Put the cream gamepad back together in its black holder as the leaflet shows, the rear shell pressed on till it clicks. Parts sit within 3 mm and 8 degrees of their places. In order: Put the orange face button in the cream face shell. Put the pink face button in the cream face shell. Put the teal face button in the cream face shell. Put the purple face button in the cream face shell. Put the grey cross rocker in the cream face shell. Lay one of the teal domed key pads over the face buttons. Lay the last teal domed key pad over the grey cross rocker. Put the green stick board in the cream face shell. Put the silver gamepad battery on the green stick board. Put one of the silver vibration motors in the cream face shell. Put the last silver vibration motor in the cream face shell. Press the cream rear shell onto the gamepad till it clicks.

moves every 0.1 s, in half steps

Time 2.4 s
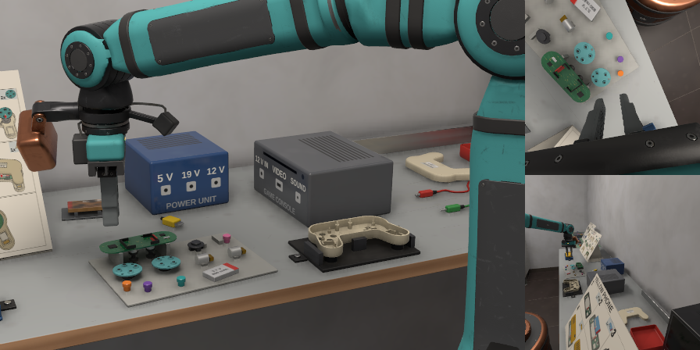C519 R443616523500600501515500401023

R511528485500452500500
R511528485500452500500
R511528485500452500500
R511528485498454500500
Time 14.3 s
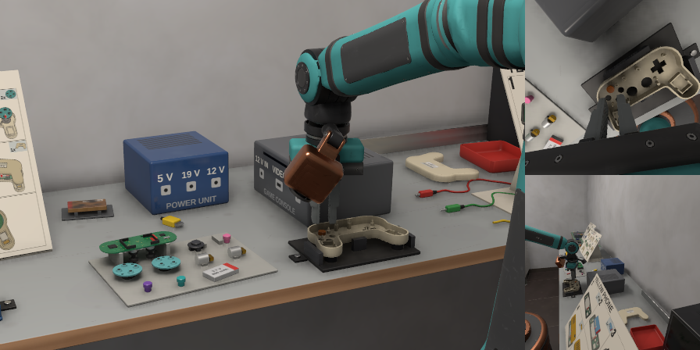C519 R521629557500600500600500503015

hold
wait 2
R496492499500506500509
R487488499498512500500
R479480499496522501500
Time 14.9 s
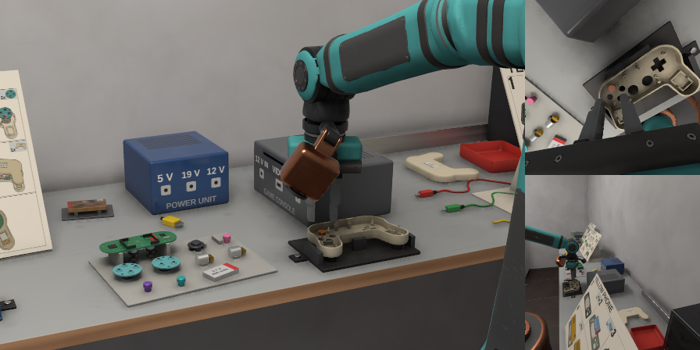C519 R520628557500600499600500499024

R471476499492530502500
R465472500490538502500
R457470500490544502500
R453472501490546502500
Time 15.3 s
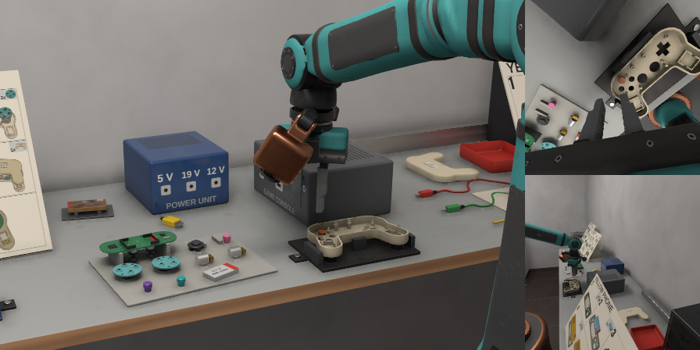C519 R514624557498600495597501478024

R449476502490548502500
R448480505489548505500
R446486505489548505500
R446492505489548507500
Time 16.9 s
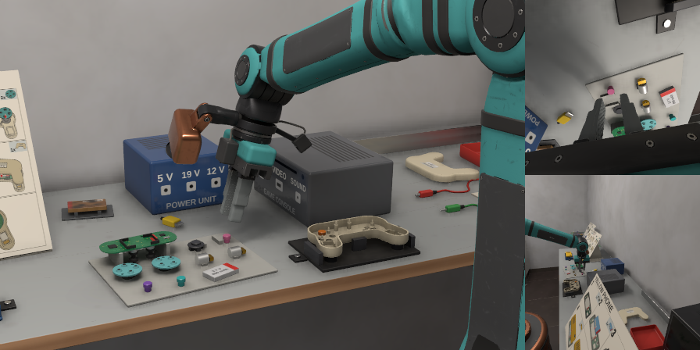C519 R484630561475596490538500407024

R498502499500504502500
hold
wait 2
R500498500
hold
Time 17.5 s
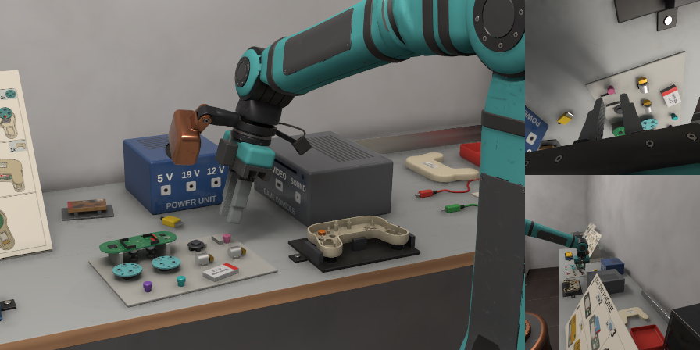C519 R484630561474596490537500407024

hold
R502506500
R502514500
R502522500
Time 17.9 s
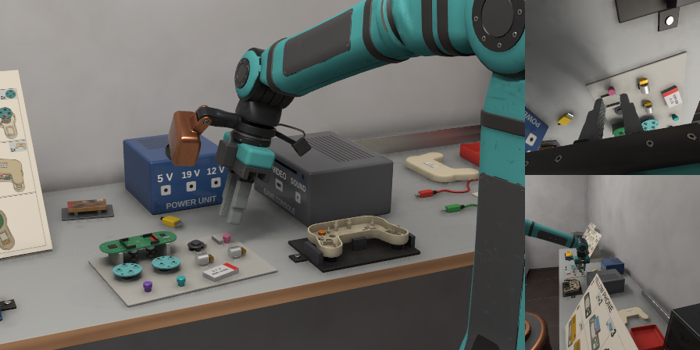C519 R484631562474596490537500407024

R502526500500502500500
R502526500
R502522500
R502518500
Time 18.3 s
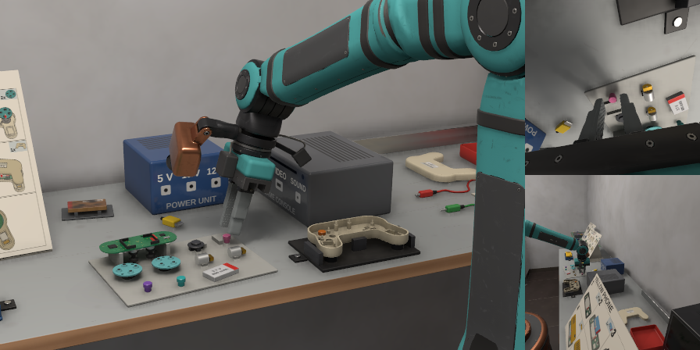C519 R484635562474596490536500407024

R500512500
R500508500
R500506500
hold
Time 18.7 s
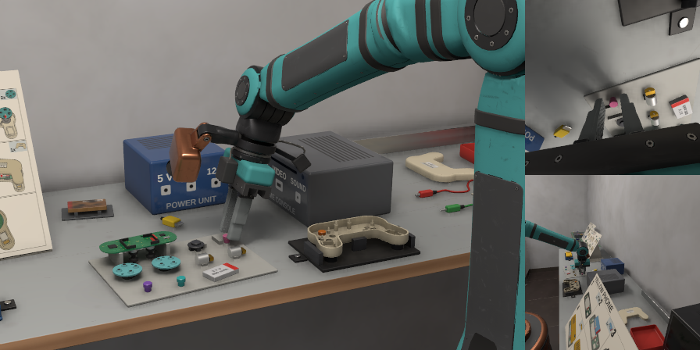C519 R484638562474596490536500407024

hold
hold
R501498498500500500486
hold
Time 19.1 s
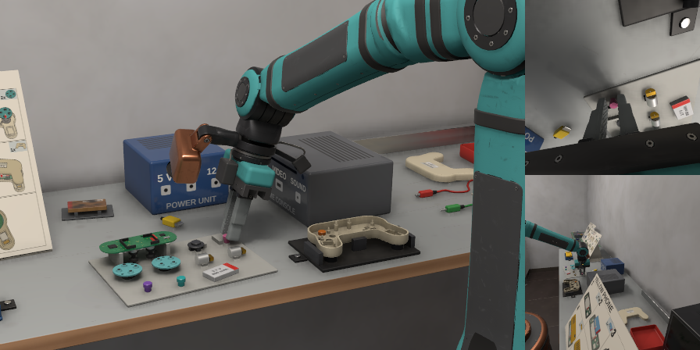C519 R484638562474596490536500407012

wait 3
R500496500
R500492500
R501486498
R501480498
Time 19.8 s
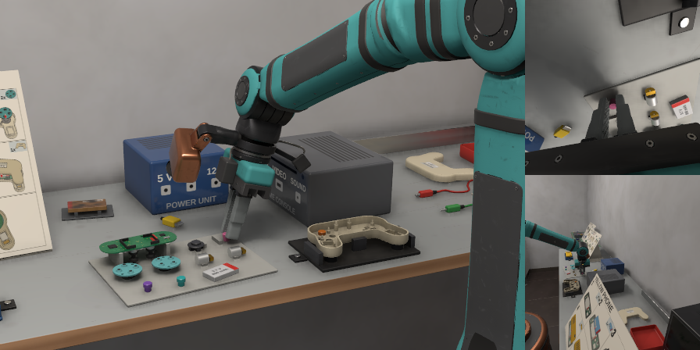C519 R484637562474596490536500407012

R501474498
R502470500
R502474500
R501480498
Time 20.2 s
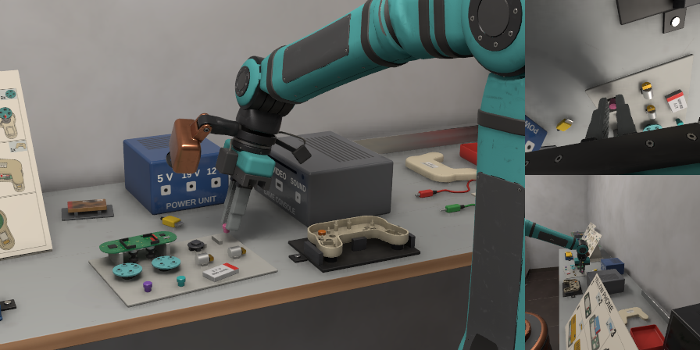C519 R484633562474596490536500407012

R500488498
hold
hold
hold
R508492498500506500500
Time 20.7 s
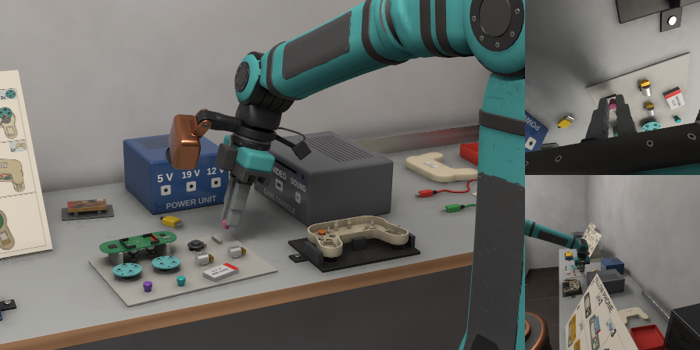C519 R484632562474596490536500407012

R514486497500514500500
R524478496500524500500
R530472495500532500500
R536468495500538500500
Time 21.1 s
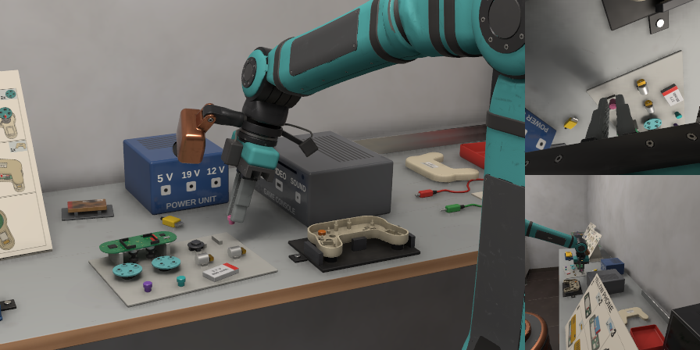C519 R487629562473596493526500403012

R542464494500544500500
R546464495502546500500
R550466494502548500500
R550468494500548500500
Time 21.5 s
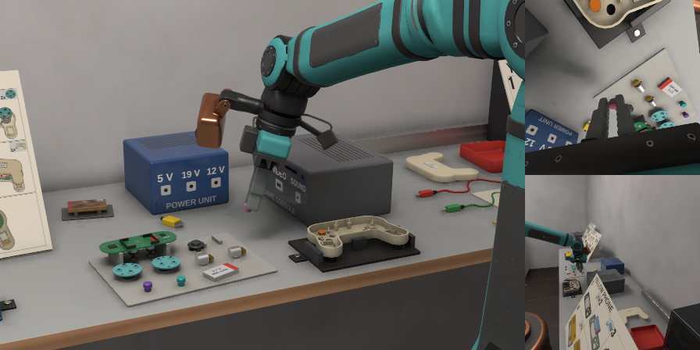C519 R493625561472596499504500400012

R552472493500548500500
R556476492500548500500
R558484492502548500500
R560490491502550500500
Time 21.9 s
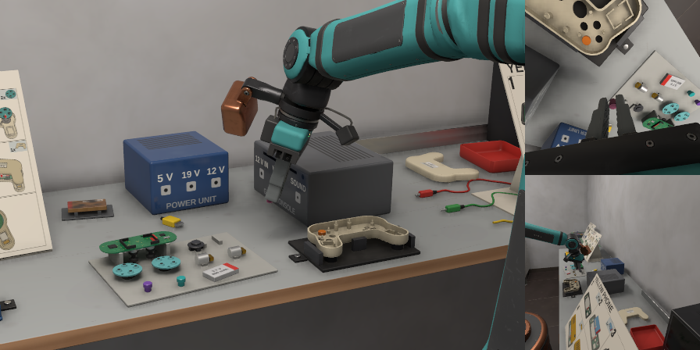C519 R502620560473596507473500404012

R560498491500550500500
R558506492500548500500
R556514492500548500500
R556520492502548500500
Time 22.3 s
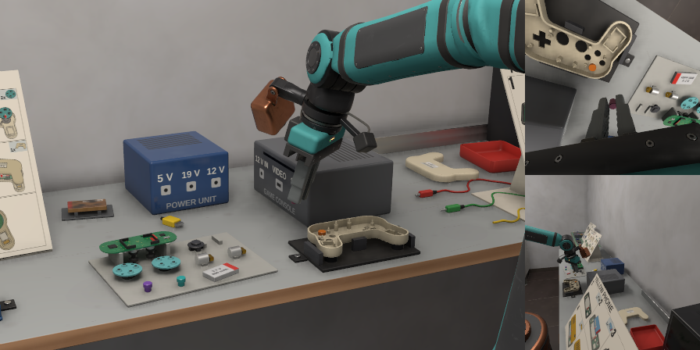C519 R511621559475596514450500413012

R554524493501548498500
R552528493501548498500
R549530492500546498500
R544530493500542500500
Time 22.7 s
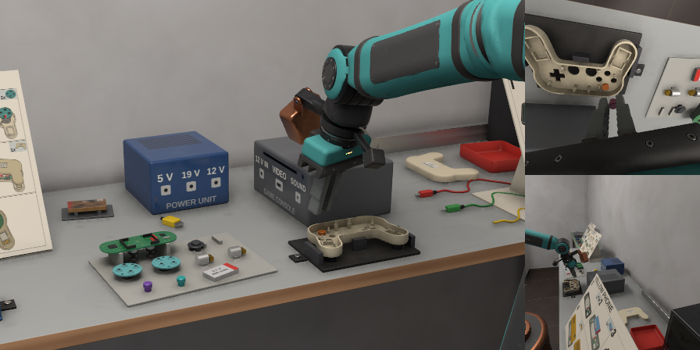C519 R520626558481596521426500432012

R535524493500536500500
R526518496502526500500
R516510496502516500500
R510506498500510500500
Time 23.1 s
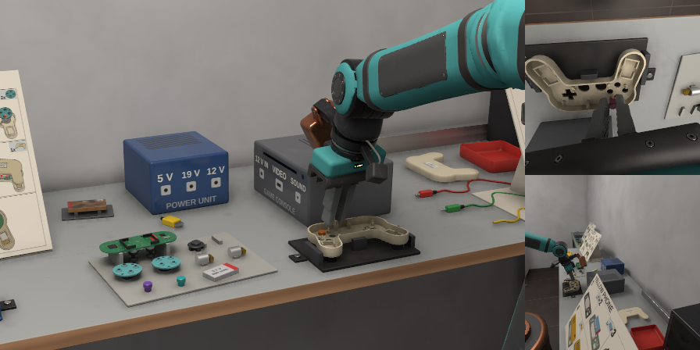C519 R525629557485596523416500445012

hold
hold
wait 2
R501500498
R501504498
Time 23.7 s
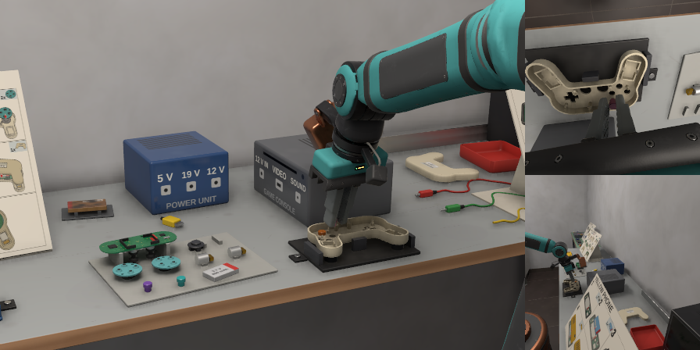C519 R526630557485596524415500448012

R501510498
R501514498
R501514498
R500514498
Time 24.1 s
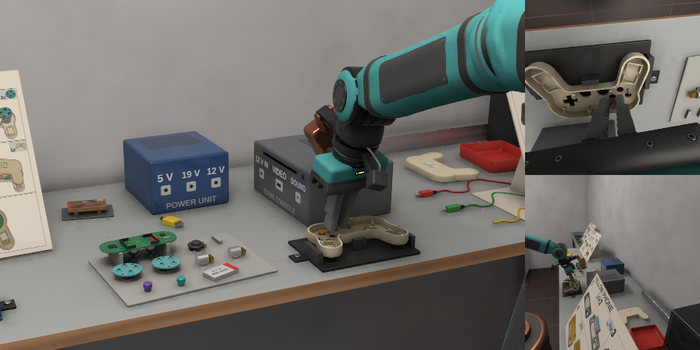C519 R526632557485596524415500448012

R500512498
R500512500
R502510500
hold
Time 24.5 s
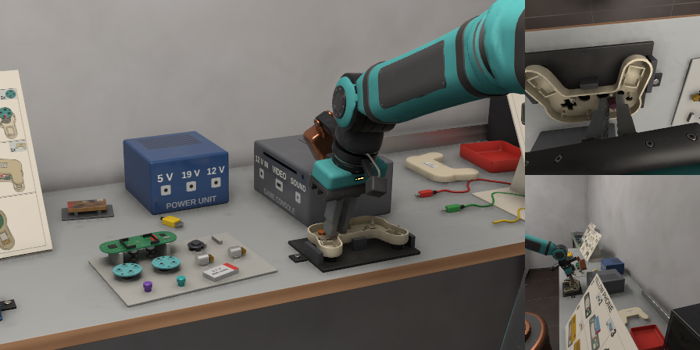C519 R526634557485596524415500448012

R501504498
hold
R500500498
hold
hold
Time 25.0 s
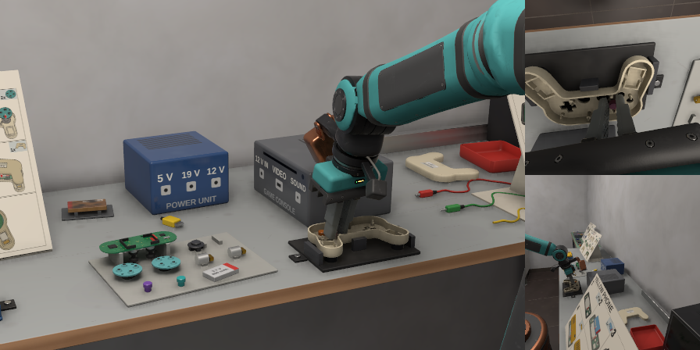C519 R526635557485596524415500448012

R500498498500500500503
hold
R501496498
R501492498
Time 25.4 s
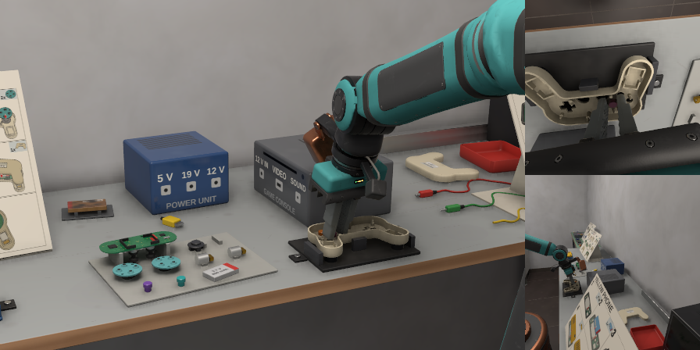C519 R526635557485596523415500448015

R502484500
R500474498
R500472500
R500472498
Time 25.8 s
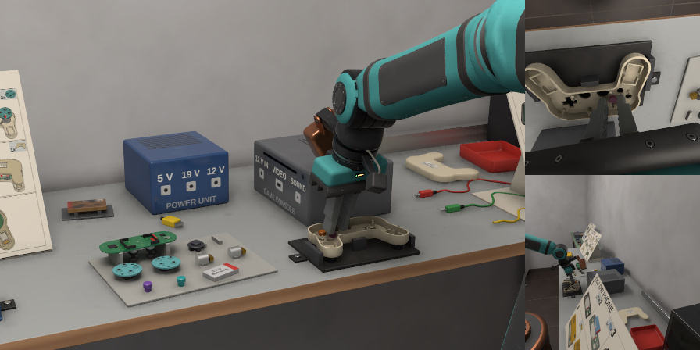C519 R526632557485596524415500448015

R502480500
R501486498
hold
R500496498
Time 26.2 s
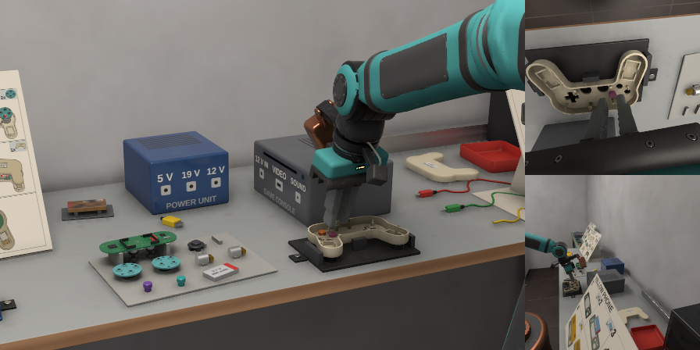C519 R526630557485596524415500448015

hold
hold
R490488492500494498509
R477478483498486499500
R455464470495476495500
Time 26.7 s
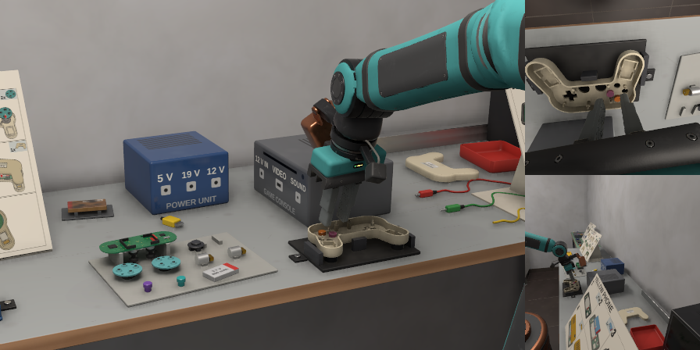C519 R524628556485596523416500446024

R440456459493470496500
R422450451492462492500
R411450442490458492500
R402458436489454490500
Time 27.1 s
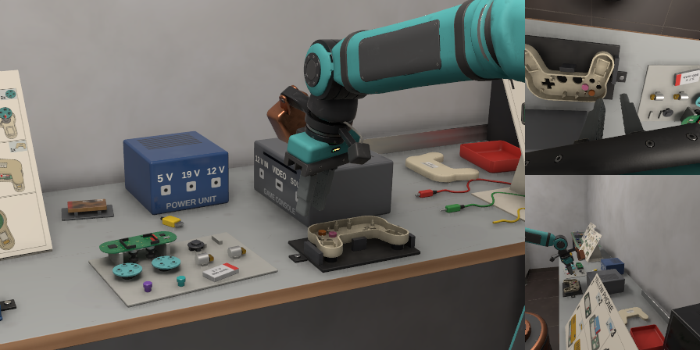C519 R513621549486598516428501431024

R396468431489452490500
R394482431491452490500
R394494429491452490500
R396508431491452490500
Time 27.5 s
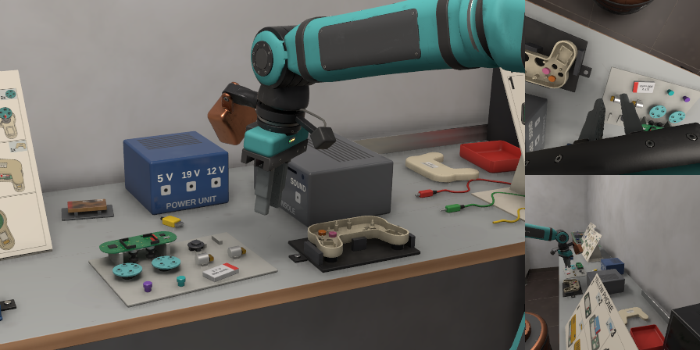C519 R496617539489599508449501414024

R396522431491452490500
R399536434493452489500
R403544440495454489500
R417546448495458489500
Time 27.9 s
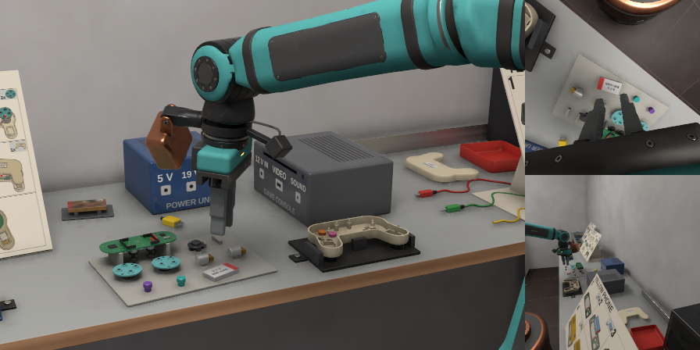C519 R480622528495600502474501403024

R432544459496466491500
R454534470497476495500
R470524479499484496500
R485512487
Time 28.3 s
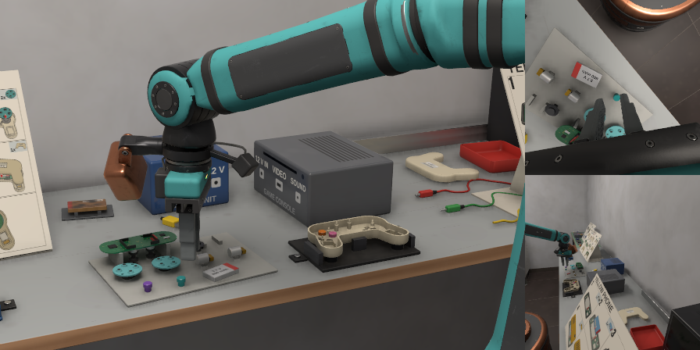C519 R470629523500600500490500400024

R494506493500496500500
hold
hold
hold
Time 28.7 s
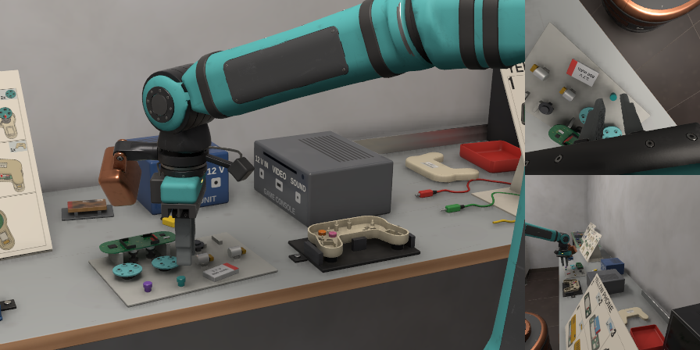C519 R469630522500600500492500400024

R500506500
R500514500
R500524500
R502528500
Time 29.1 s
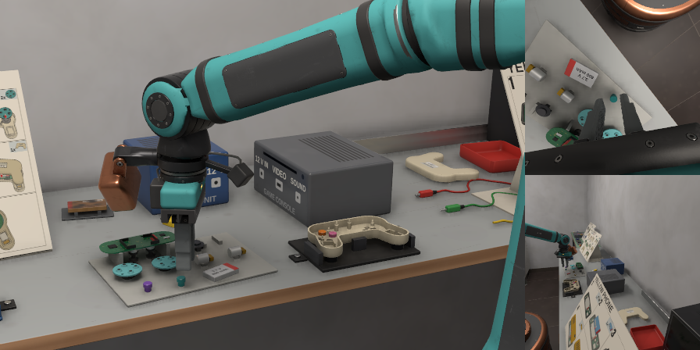C519 R469632522500600500492500400024

R502526500
R502522500500498500500
R502516500
R501514498
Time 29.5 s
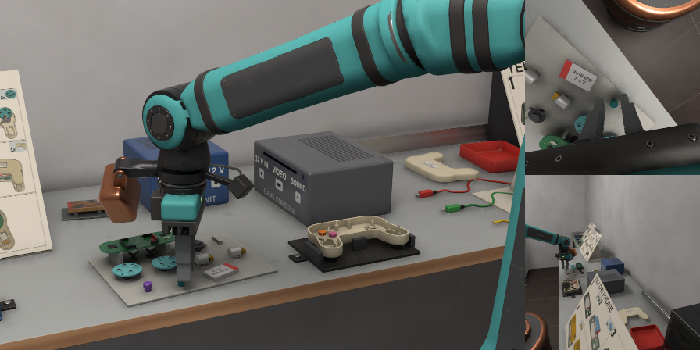C519 R469636522500600500493500400024

hold
R501506498
hold
hold
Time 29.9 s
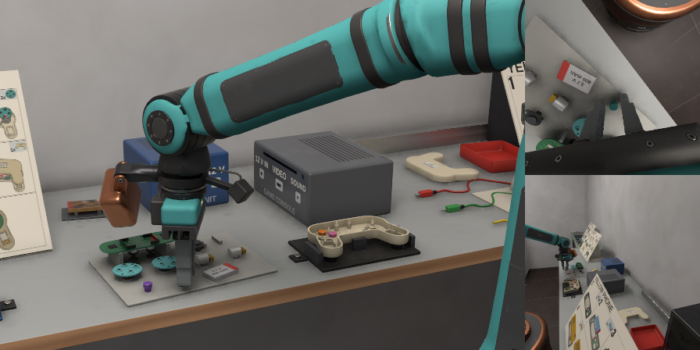C519 R469638522500600500493500400024

hold
R502498500500500500486
hold
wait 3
R502496500
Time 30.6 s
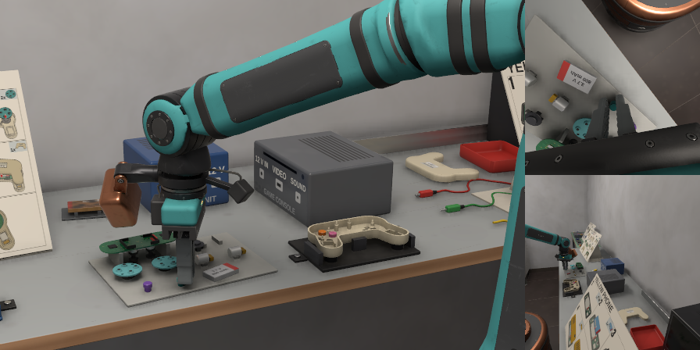C519 R469638522500600500493500400012

R502492500
R502486500
R501480498
R501474498
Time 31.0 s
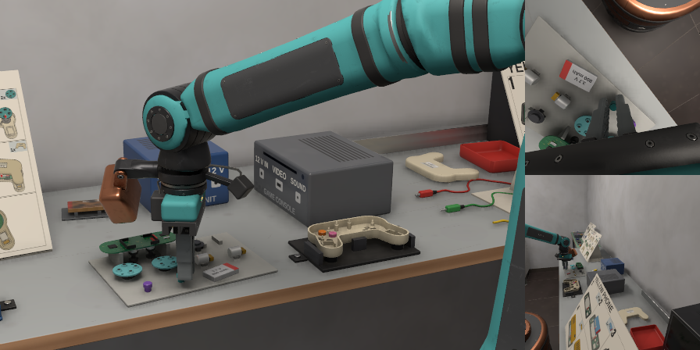C519 R469636522500600500493500400012

R501472498
R502474500
R502480500
R502486500
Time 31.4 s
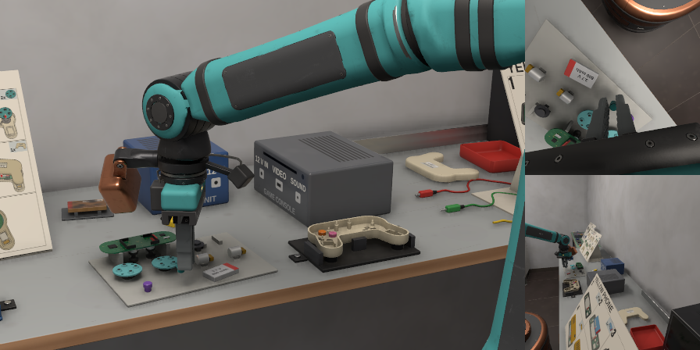C519 R469632522500600500493500400012

hold
hold
hold
R512488507500494500500
R525474518500486500500
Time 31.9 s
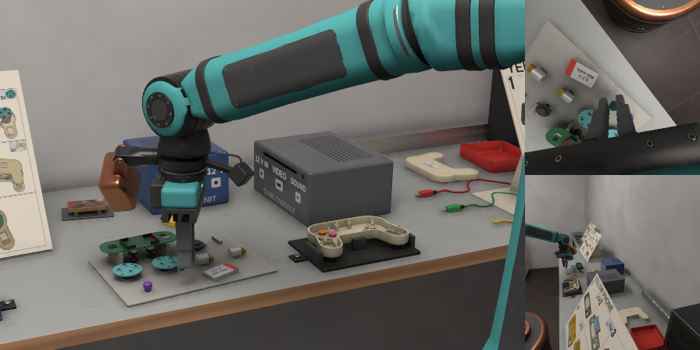C519 R469632522500600500494500400012

R546456534500476500500
R561444547500468500500
R580438556500460500500
R592438566500454500500
